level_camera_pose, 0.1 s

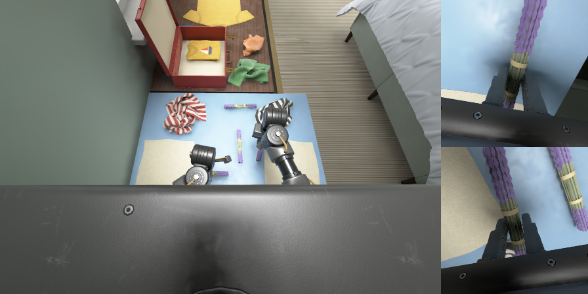R 191 752 354, 0 100 0, -96 0 28, 23. L -56 773 217, 0 100 0, -3 0 -100, 23. Base. Head 0 66. Camera 1617, 0 91 41, 100 0 0
R548688338500600500404500528023 L486693304500600500497500400023 B500500500 E500500

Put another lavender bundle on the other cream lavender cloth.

R553688333500600500410500544021 L479693306500600500497500400021
